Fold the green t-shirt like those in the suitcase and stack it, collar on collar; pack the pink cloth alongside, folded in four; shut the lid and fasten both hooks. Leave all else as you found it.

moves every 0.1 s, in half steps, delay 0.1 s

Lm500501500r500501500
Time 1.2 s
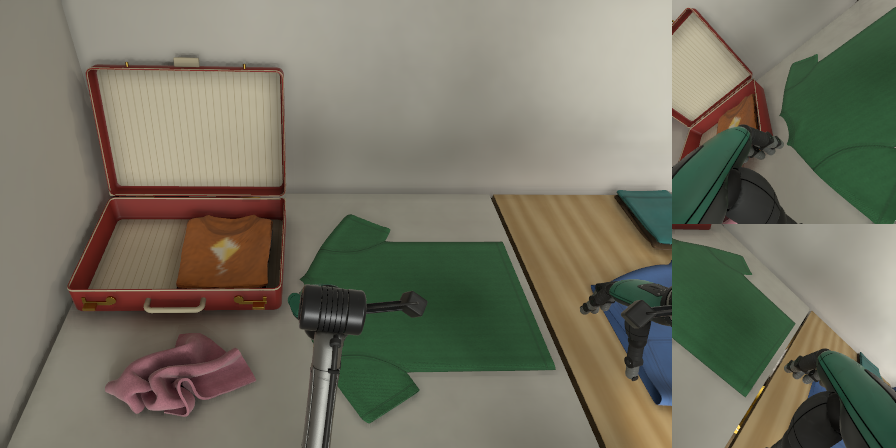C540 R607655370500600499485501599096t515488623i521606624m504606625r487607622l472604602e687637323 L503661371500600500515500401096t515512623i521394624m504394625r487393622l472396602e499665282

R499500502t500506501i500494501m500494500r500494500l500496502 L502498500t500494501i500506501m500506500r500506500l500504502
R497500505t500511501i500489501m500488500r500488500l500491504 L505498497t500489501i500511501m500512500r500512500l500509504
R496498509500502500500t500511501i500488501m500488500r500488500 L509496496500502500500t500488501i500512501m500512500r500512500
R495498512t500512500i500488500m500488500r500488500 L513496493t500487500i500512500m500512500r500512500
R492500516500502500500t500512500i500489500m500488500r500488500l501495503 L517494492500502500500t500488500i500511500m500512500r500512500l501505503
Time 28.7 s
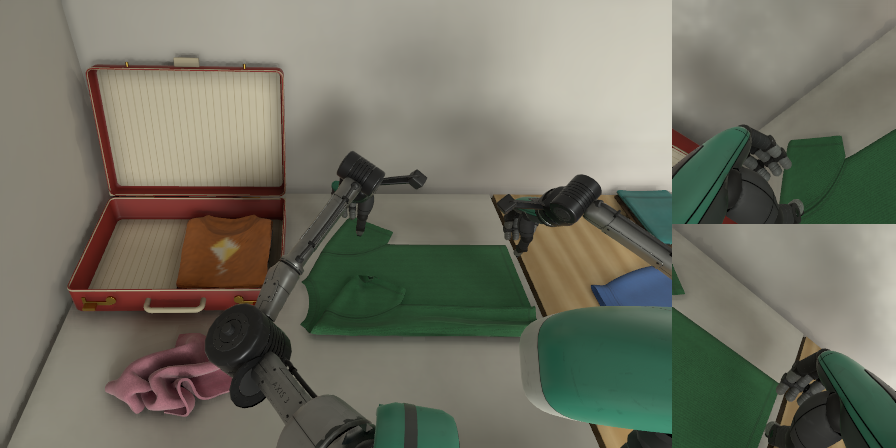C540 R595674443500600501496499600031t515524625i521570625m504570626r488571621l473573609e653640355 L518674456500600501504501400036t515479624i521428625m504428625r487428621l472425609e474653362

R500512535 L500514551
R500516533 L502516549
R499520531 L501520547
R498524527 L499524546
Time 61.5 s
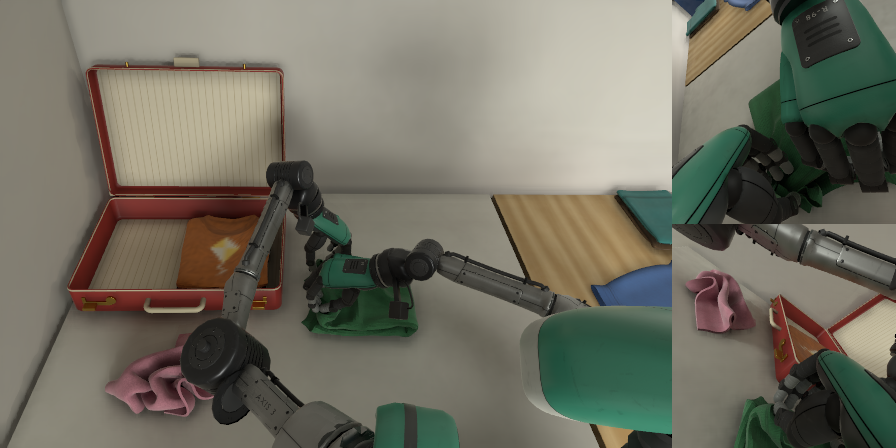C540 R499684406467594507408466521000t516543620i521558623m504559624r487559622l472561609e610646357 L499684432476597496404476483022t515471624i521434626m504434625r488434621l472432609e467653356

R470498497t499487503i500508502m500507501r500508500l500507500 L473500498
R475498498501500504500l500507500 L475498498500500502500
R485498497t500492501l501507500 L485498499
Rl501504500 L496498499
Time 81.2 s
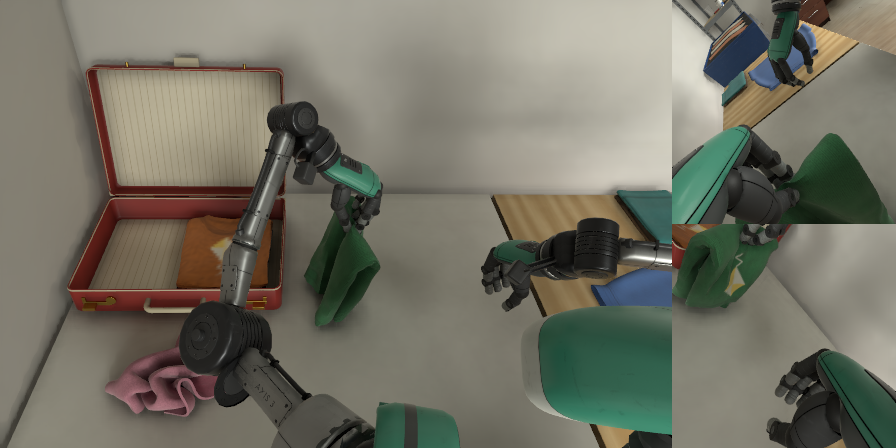C540 R573661395500600500462500592024t515528624i521567626m504566625r487567622l473569610e663605341 L513646420500600500400500496001t515466624i521451625m504451626r487453621l472451609e468645358

L479464499500498500500e496472499
L480462501e497472497
L482466500500498500500e500474500
L482468500500496500500e500478500
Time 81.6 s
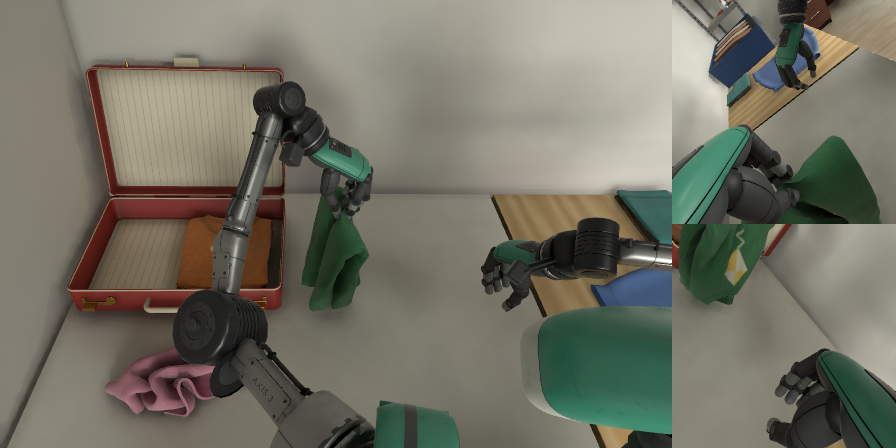C540 R573661395500600500462500592024t515528624i521567626m504566625r487567622l473569610e663605341 L509638420500600500400500495001t515466624i521451625m504451626r487453621l472451609e467639358

L484472502500496500500e502482501
L486472503500496500500e502478500
L489470505500492500500e500474498
L489470505500486500500e500480498
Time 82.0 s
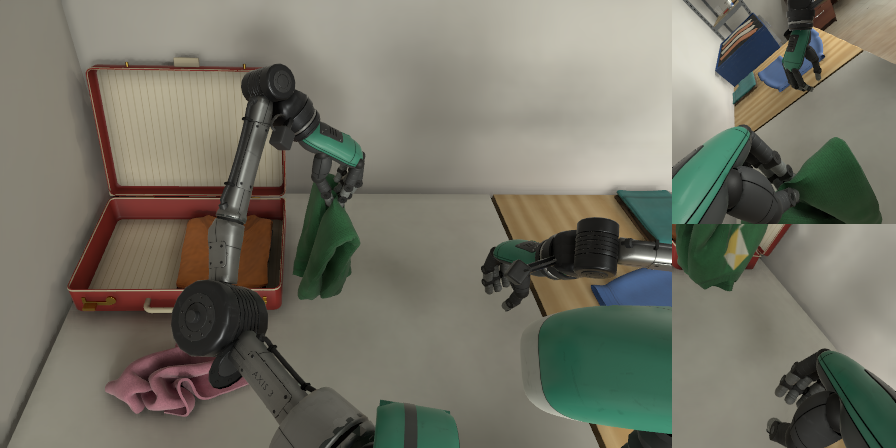C540 R573661395500600500462500592024t515528624i521567626m504566625r487567622l473569610e663605341 L505632421500600500400500491001t515466624i521451625m504451626r487453621l472451609e467634358

L491472506500482500500e500486498
L492472508502478500500
L490476509500474502500
L490476509500474500500
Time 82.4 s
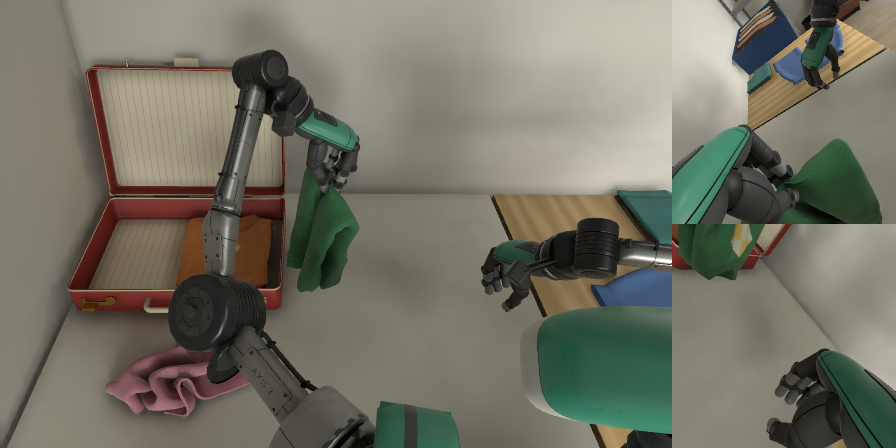C540 R573661395500600500462500592024t515528624i521567626m504566625r487567622l473569610e663605341 L503626423500600500403500477001t515466624i521451625m504451626r487453621l472451609e467631358

L492480510500472500500
L490482511500470500500
L490486511500470500500
L490490511500470500500
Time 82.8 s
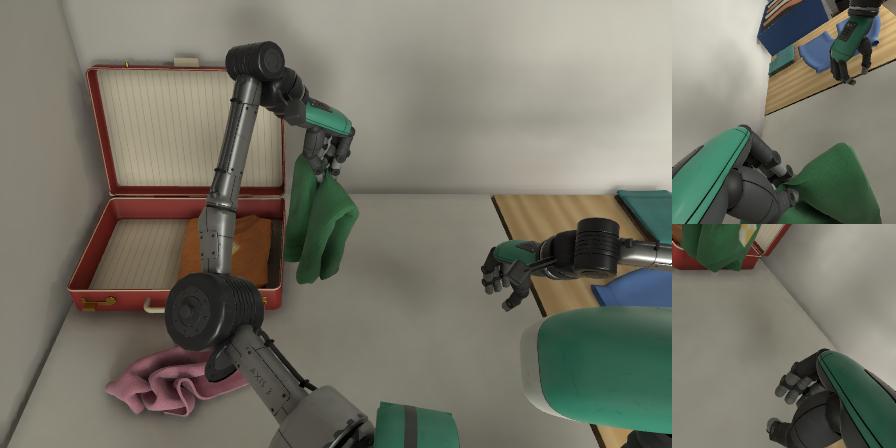C540 R573661395500600500462500592024t515528624i521567626m504566625r487567622l473569610e663605341 L501622425500600500410500457001t515466624i521451625m504451627r487453621l472451609e466629357

L490492511500468500500
L490492511502466500500
L491492513502466500500
L489494513500464500500
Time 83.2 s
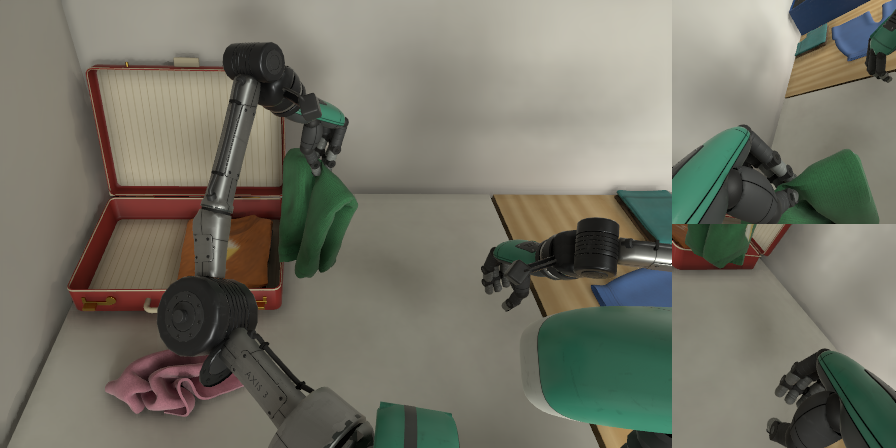C540 R573661395500600500462500592024t515528624i521567626m504566625r487567622l473569610e663605341 L499621428500600500423500437001t514466624i522451625m504450627r487453621l472451609e465629355

L489494513500462500500
L489494513500460500500
L488494511500462500500
L488496511500464500500e494492493
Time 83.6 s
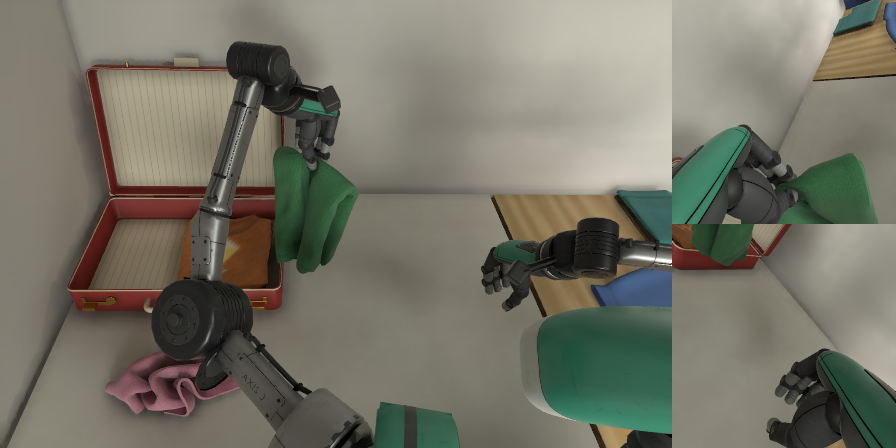C540 R573661395500600500462500592024t515528624i521567626m504566625r487567622l473569610e663605341 L496620431500600500444500417000t514466624i522451625m504450627r487453621l472451609e463628354

L487498513500464502500
L486498512500466502500
L486500512500468500500
L486500512500470500500t507461481
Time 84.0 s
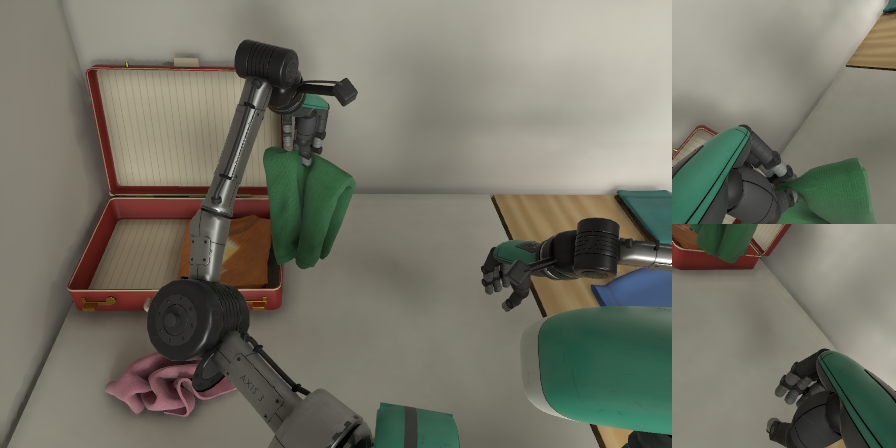C540 R573661395500600500462500592024t515528624i521567626m504566625r487567622l473569610e663605341 L493619433500600500466500406000t513466624i522451625m504450627r487453621l472451609e463627353

L486498510500472500500
L485498508500476500500
L487500507500478500500
L487500507500480500500
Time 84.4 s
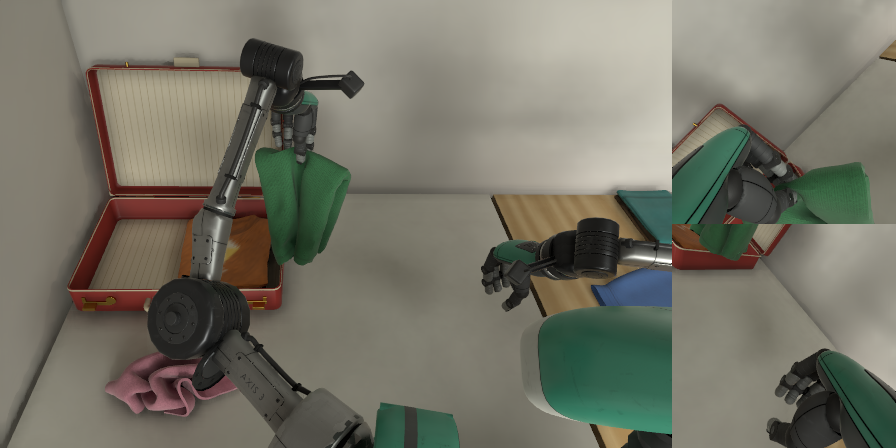C540 R573661395500600500462500592024t515528624i521567626m504566625r487567622l473569610e663605341 L490619436500600500485500401000t513466624i522451625m504450627r487453621l472451609e463627353

L489498505500484500500
L489498505500486502500
L491498504500486502500
L493498504500488500500
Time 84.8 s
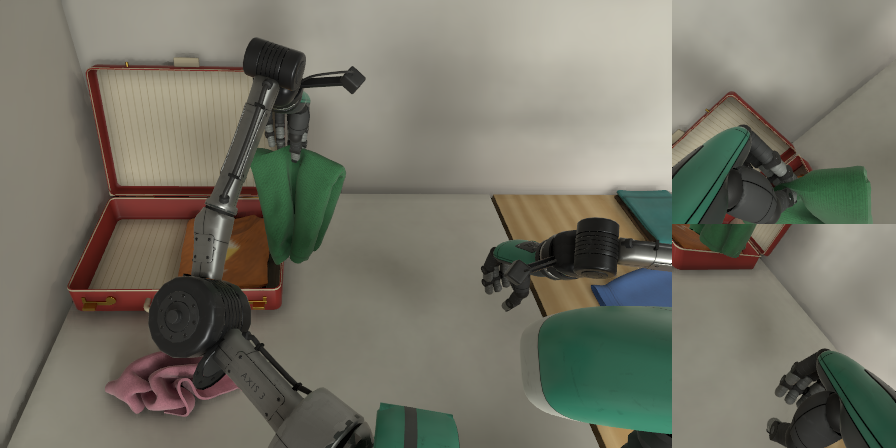C540 R573661395500600500462500592024t515528624i521567626m504566625r487567622l473569610e663605341 L488619437500600501498501400000t512465624i522451625m504450627r487453621l472451609e463627353

L494498501500492500500
L496500501500494500500
L498500500
L498498500498498500500
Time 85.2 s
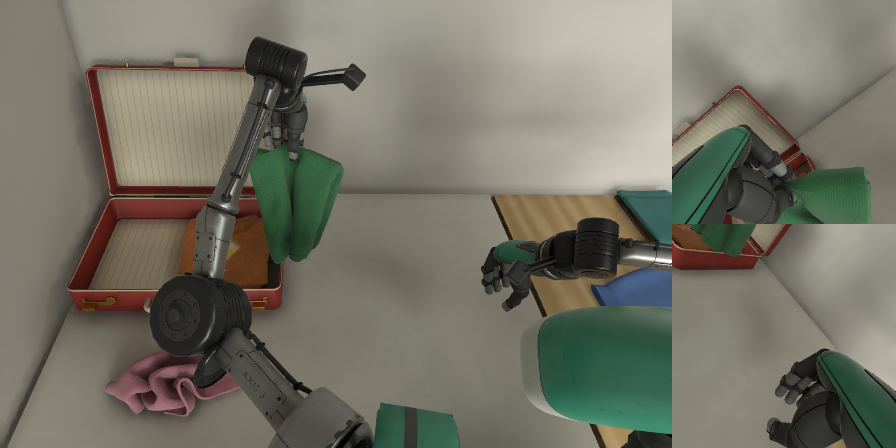C540 R573661395500600500462500592024t515528624i521567626m504566625r487567622l473569610e663605341 L487620437500600501504501400000t512465624i522451625m504450627r487453621l472451609e463626354

L500498500
L501498498500500500500
hold
hold
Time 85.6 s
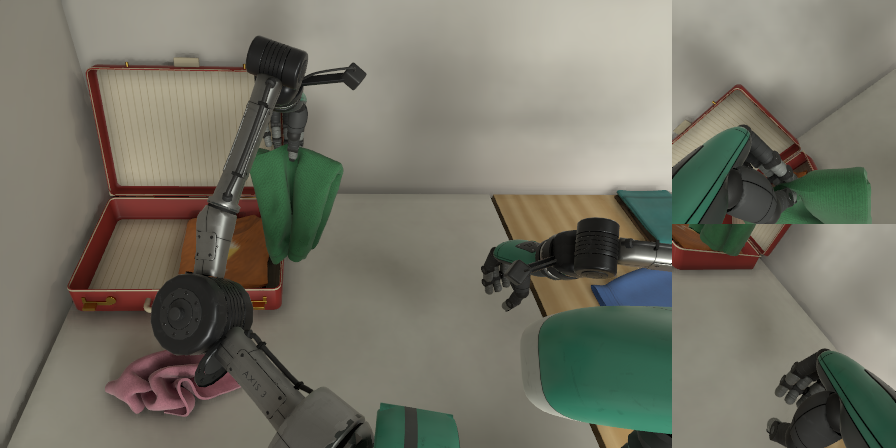C540 R573661395500600500462500592024t515528624i521567626m504566625r487567622l473569610e663605341 L487619437500600500504500400000t512465624i522451625m504450627r487453621l472451609e464626354

hold
hold
hold
hold
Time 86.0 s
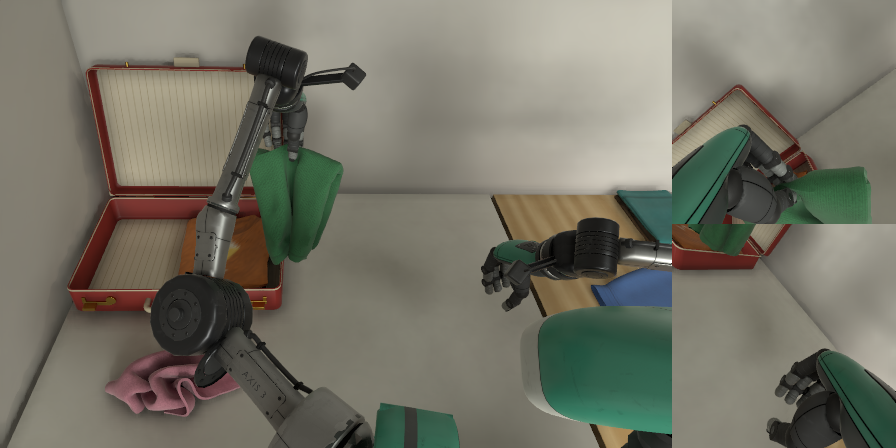C540 R573661395500600500462500592024t515528624i521567626m504566625r487567622l473569610e663605341 L487619437500600500504500400000t512465624i522451625m504450627r487453621l472451609e464626354

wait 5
B499506501
B497518503
B495530504
B493539506
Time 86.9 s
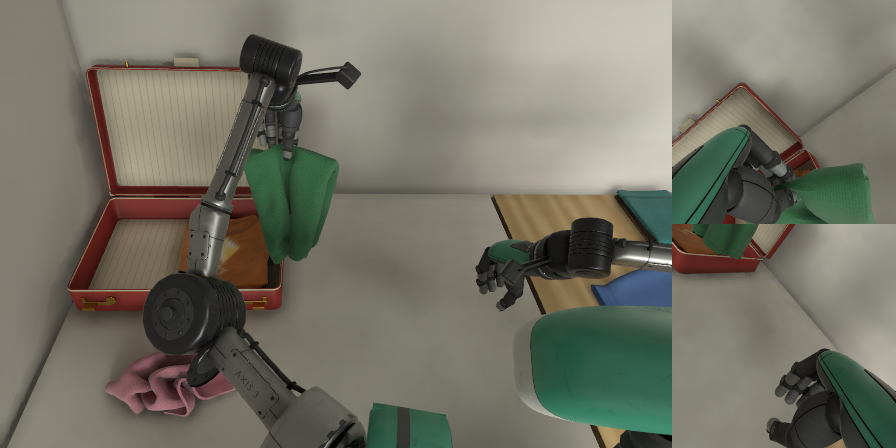C540 R569661395499600500461500592024t515528624i521567626m504566625r487567622l473569610e659605341 L482619437499600500504500400000t512465624i522451625m504450627r487453621l472451609e460626353

L490502500 B492544507
B492544507
B493538506
B495529504
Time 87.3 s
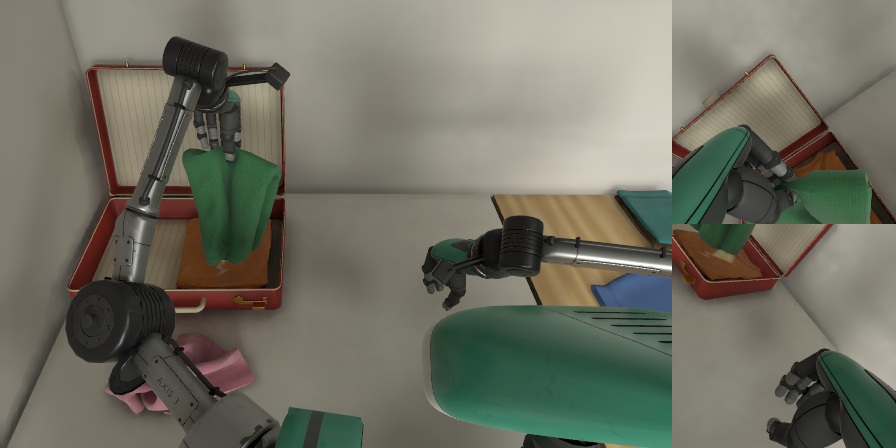C540 R546661394500600500459500591024t515528624i521567626m504566625r487567622l473569610e640605343 L458620435500600500506500400000t512465624i522451625m504450627r487453621l472451609e440626351

B497517502
hold
hold
hold
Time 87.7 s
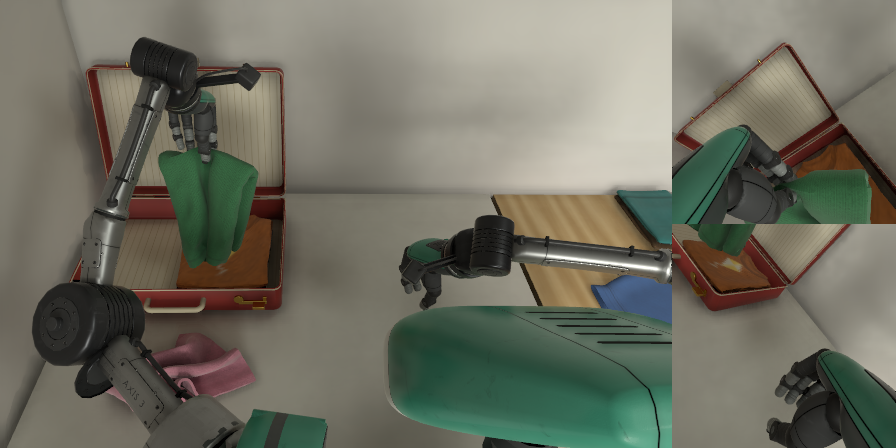C540 R540661394500600500459500591024t515528624i521567626m504566625r487567622l473569610e631605343 L452620434500600500507500400000t512465624i522451625m504450627r487453621l472451609e432626350

hold
hold
hold
hold
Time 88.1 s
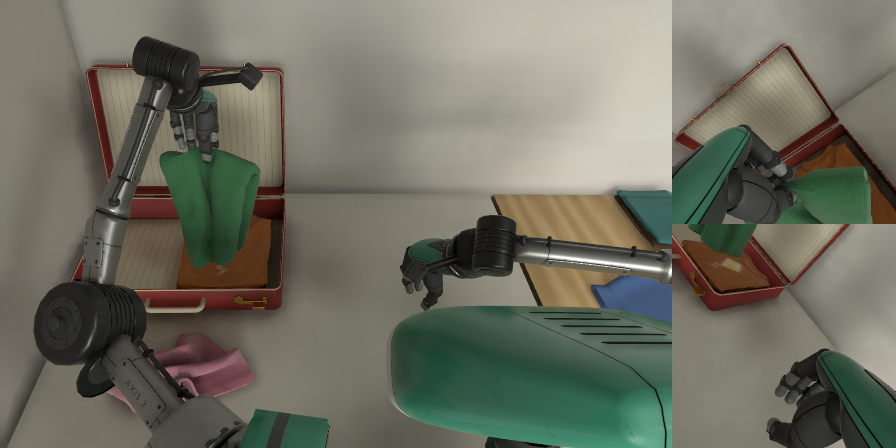C540 R540661394500600500459500591024t515528624i521567626m504566625r487567622l473569610e631605343 L452620434500600500507500400000t512465624i522451625m504450627r487453621l472451609e432626350

hold
hold
hold
hold
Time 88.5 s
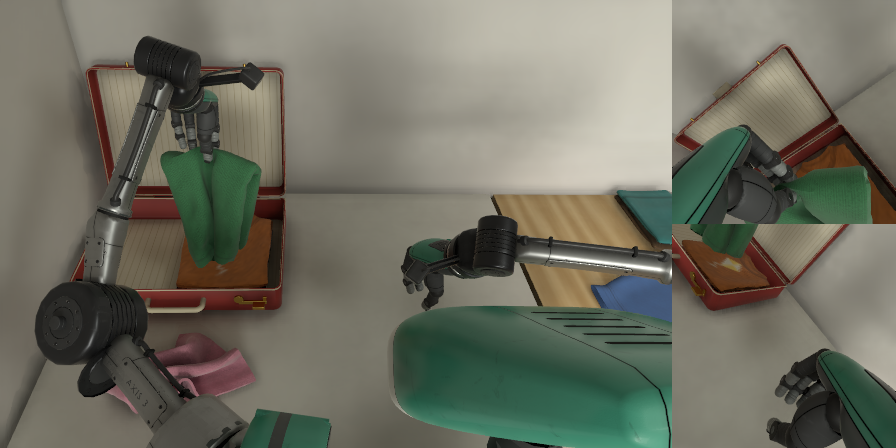C540 R540661394500600500459500591024t515528624i521567626m504566625r487567622l473569610e631605343 L452619434500600500507500400000t512465624i522451625m504450627r487453621l472451609e432626350

hold
R500498502503498503500
R497496505508494506500 L500498500
R496496509513490511500 L500498502
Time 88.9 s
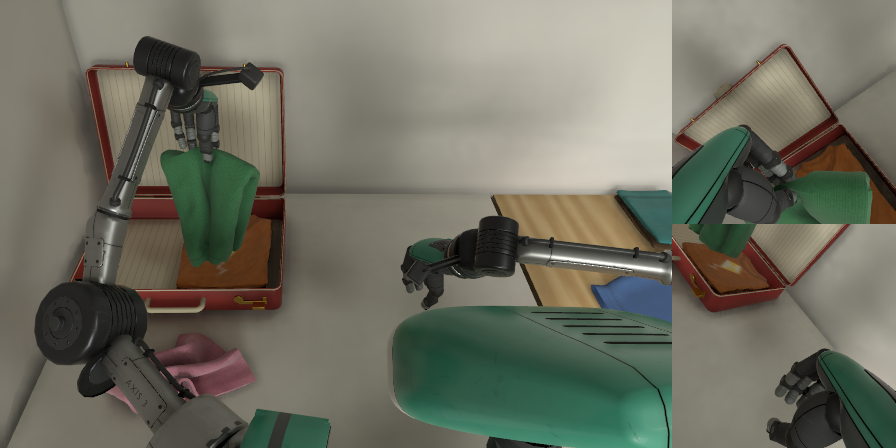C540 R540660395498600501458498591024t515528624i521567626m504566625r487567622l473569610e632605343 L452619434500600500507500400000t512465624i522451625m504450627r487453621l472451609e432626350

R495496514516486515500 L499498504
R494496518521484518500 L499498506
R493496520523482519500 L499498506500502500500
R494494520524482521500 L499500506
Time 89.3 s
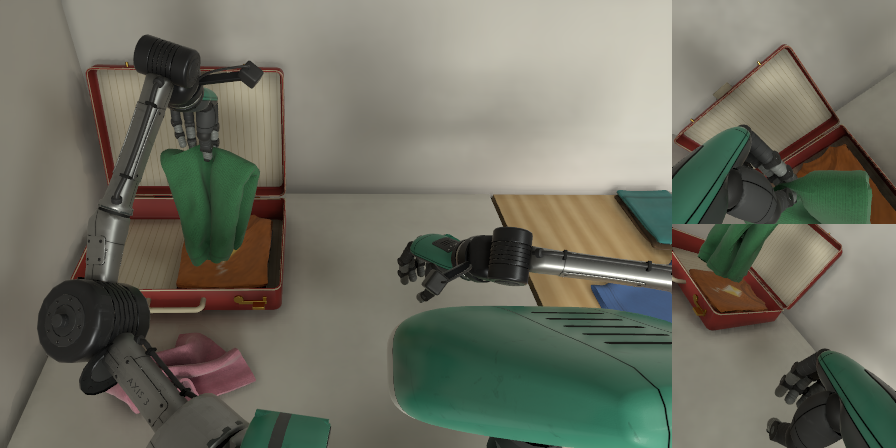C540 R538659398486598514450481585024t515528624i521567626m504566625r487567622l473569610e636609342 L452619435500600500507500400000t512465624i522451625m504450627r487453621l472451609e432626350

R494494520524480523500 L499500504
R493496522524480523500 L501498504
R493496522524480521500 L499498506
R493496522524482521500 L499498506500502500500
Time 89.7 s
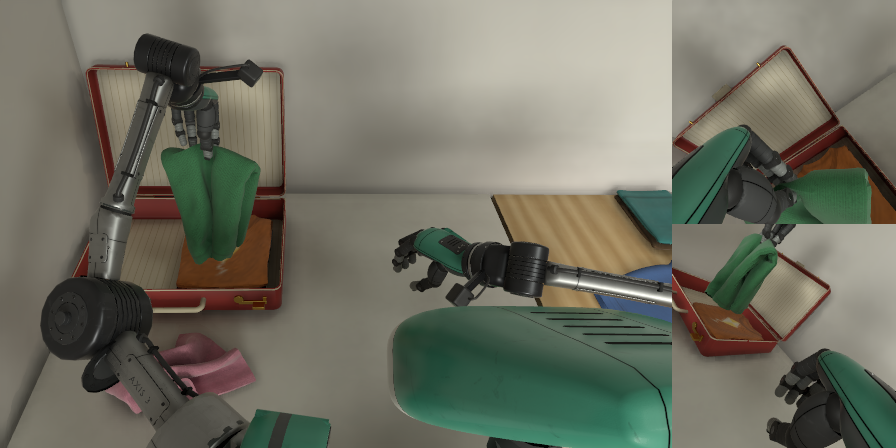C540 R536658403468591527443459571024t515528624i521567626m504566625r487567622l473569610e643617340 L452619437500600500506500400000t512465624i522451625m504450627r487453621l472451609e433626351

R493496522524482523500 L499498506
R493498522524482523500 L499498504
R495498522524480523500 L499500504
R493498522524480521500 L499500506
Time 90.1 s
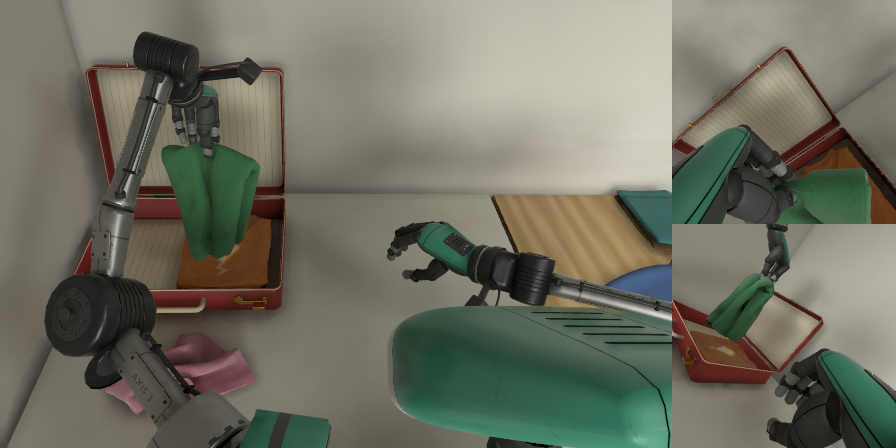C540 R533657409450579536443439554024t515528624i521567626m504566625r487567622l473569610e646628340 L451619438500600500505500400000t512465624i522451625m504450627r487453621l472451609e434625352

R493496522524482521500 L499498506500502500500
R493498520521484520500 L499498504
R496500519519486518500 L499498502
R496498515513488513500 L500498502
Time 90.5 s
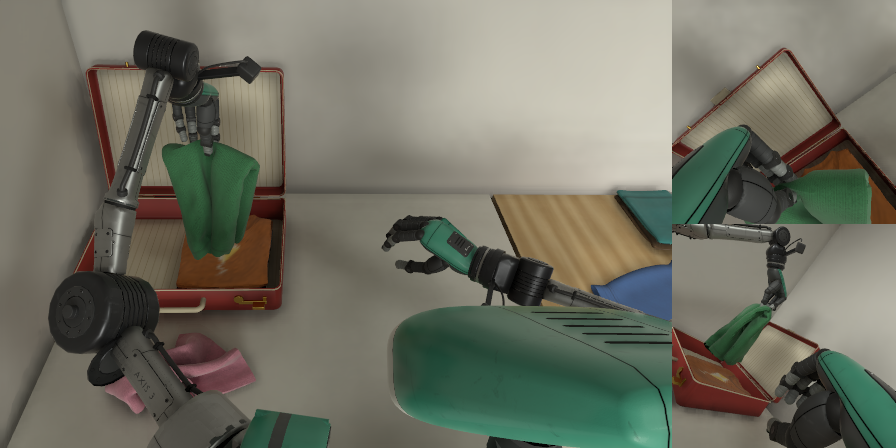C540 R531656413435564540447423536024t515528624i521567626m504566625r487567622l473569610e647641340 L451619439500600500504500400000t512465624i522451625m504450627r487453621l472451609e435625353

R496498509509492510500 L500498502
R499498504505496505500
hold
R500498500
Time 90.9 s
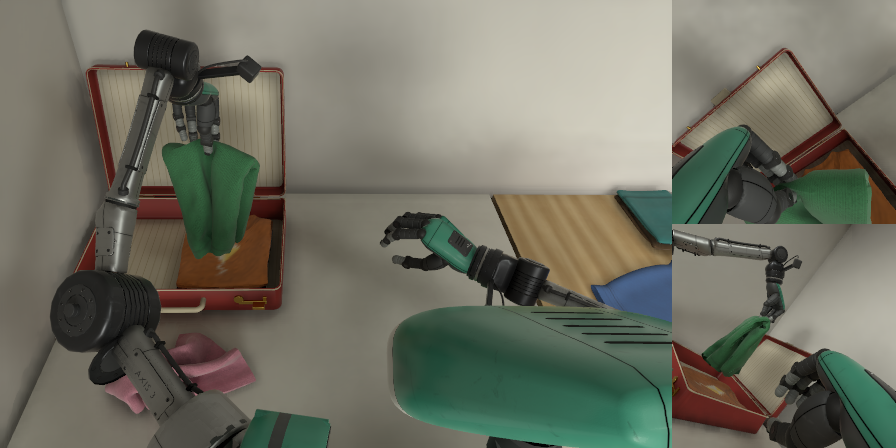C540 R531656415429558540450418528024t515528624i521567626m504566625r487567622l473569610e645647341 L451619440500600500504500400000t512465624i522451625m504450627r487453621l472451609e435625353

hold
hold
hold
hold
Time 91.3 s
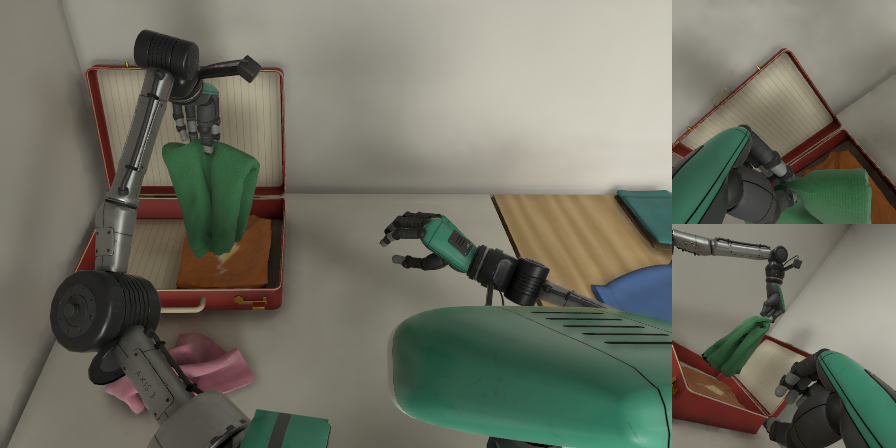C540 R530656415429558540450418528024t515528624i521567626m504566625r487567622l473569610e645647341 L451619440500600500504500400000t512465624i522451625m504450627r487453621l472451609e435625353

hold
R506498499500502500500 L505500495
R510498500498504499500 L512500491
R516498498497504495500 L521498485
R520498497496506493500 L526498479
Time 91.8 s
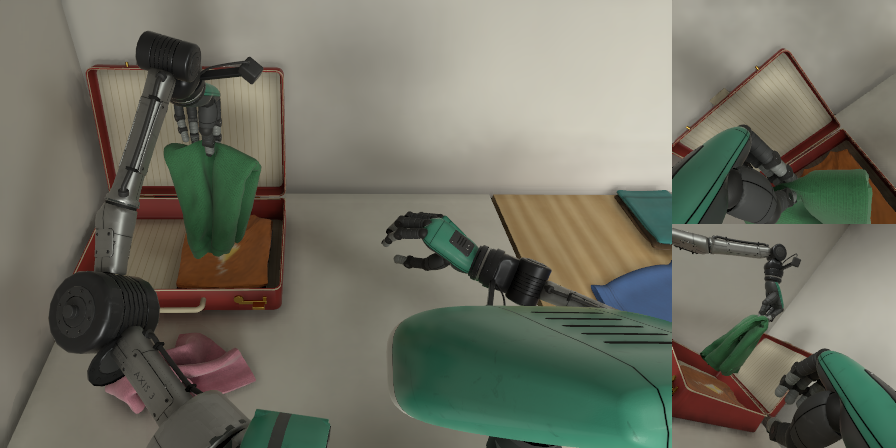C540 R532656415430558541450419530024t515528624i521567626m504566625r487567622l473569610e646647341 L452619439500600500504500400000t512465624i522451625m504450627r487453621l472451609e435625353

R526498498496508491500 L531500476
R531498499493508489500 L537500473
R533498500491508488500 L545500466
R537496499491510488500 L549500464
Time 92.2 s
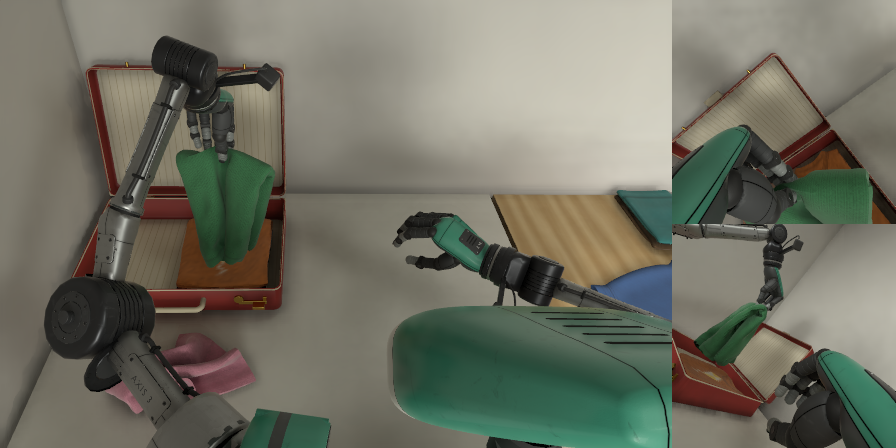C540 R537656415436564542446423535024t515528624i521567626m504566625r487567622l473569610e649640338 L459620434500600500504500400000t512465624i522451625m504450627r487453621l472451609e433627352

R537496499491510488500 L552502461
R537496501491510488500 L552502459
R536498504493508487500 L552502459e497498497
R536498504491508488500 L554504458e500498500
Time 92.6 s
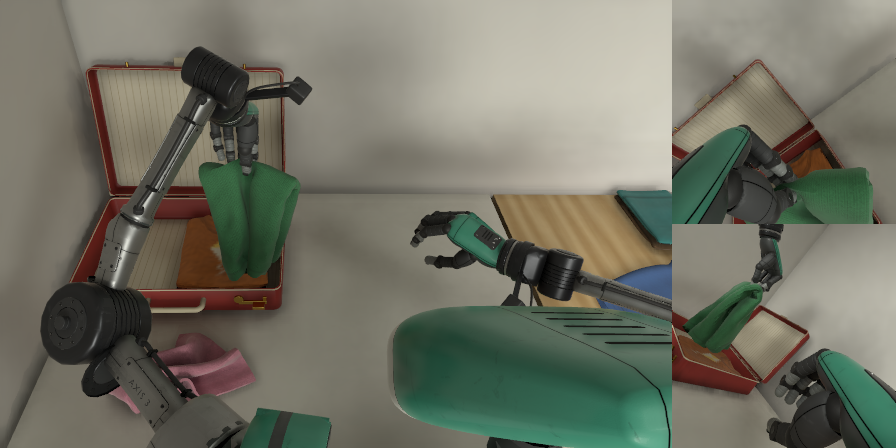C540 R545656415445572542443431544024t515528624i521567626m504566625r487567622l473569610e652628334 L470620426500600501504501400000t512465624i522451625m504450627r487453621l472451609e432628351

R536498504491508488500 L555504456e502494501
R534500504491508488500 L555504454
R532498505491508490500 L558504451
R532504505491508490500 L560508451498500500500e505492505
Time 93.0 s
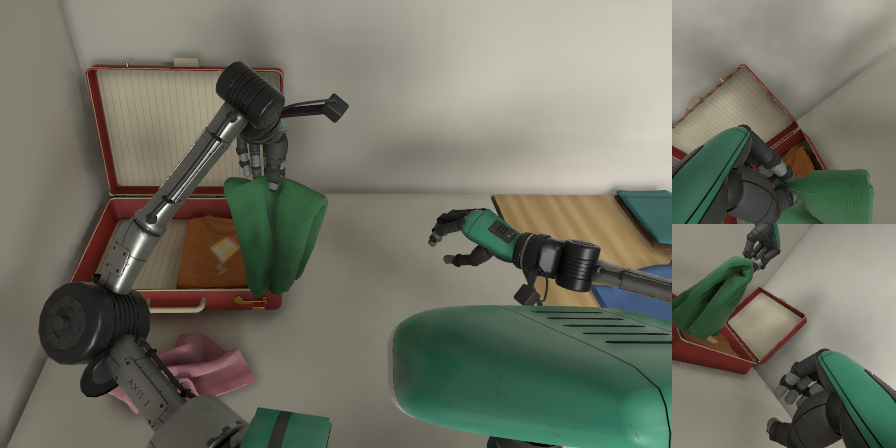C540 R553656417453579540440439551024t515528624i521567626m504566625r487567622l473569610e651614330 L482621417500600501504501400000t512465624i522451625m504450627r487453621l472451609e432627351

R532506507491506490500 L560508451e504480501
R532506507489506490500 L560508449e501476498
R532504505491506490500 L557512447e504474499
R532506505491506490500e484470492 L556514450e506474499
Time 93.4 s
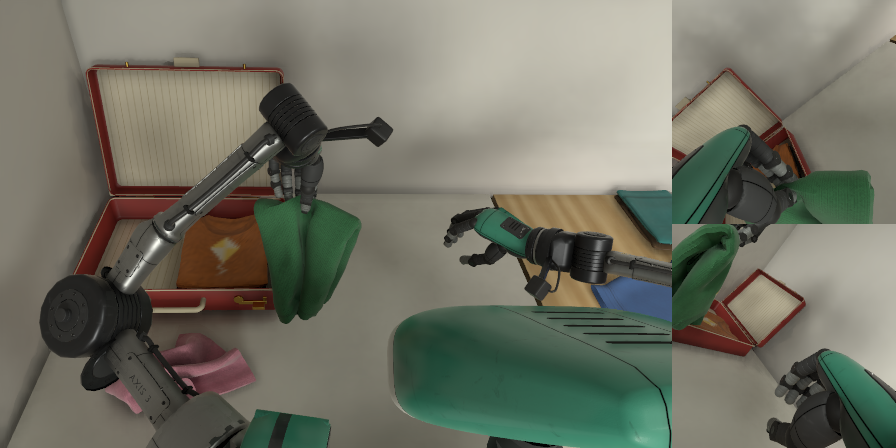C540 R561657418461584536439446558024t515528624i521567626m504566625r487567622l473569610e647602327 L495623406500600500504500400000t512465624i522451625m504450627r487453621l472451609e433624351

R530510505491506490500e471458491 L554514452e507470496
R532512507489508490500e467456491 L553516454e511474502
R529506508492508492500e482474494 L545516456e512480505
R526510506492508494500e498494499 L542518459e511478502
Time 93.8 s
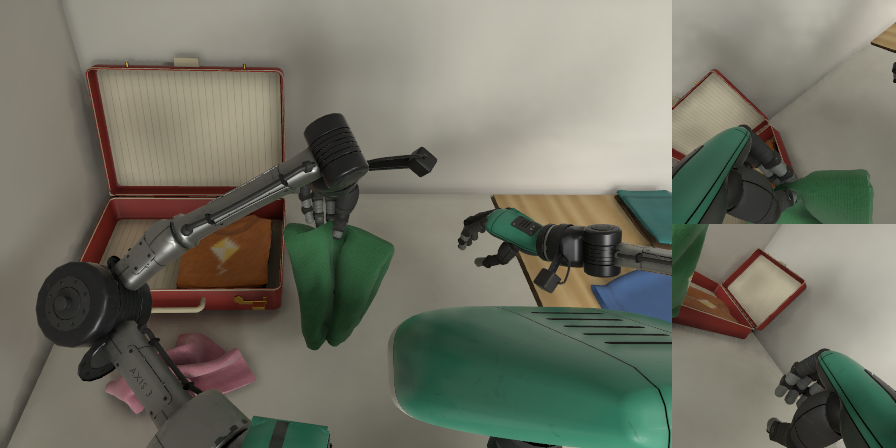C540 R567660419468589532438455564024t515528624i521567626m504566625r487567622l473569610e642594325 L507627396500600500504500400000t512465624i522451625m504450627r487453621l472451609e435618351

R526512506494508493500e502502500 L539524464e511482502
R525514508494508493500e502504501 L535532467
R521512509495508495500e500504502 L530534472
R516510508495508495500e500502502 L525532475500500500500
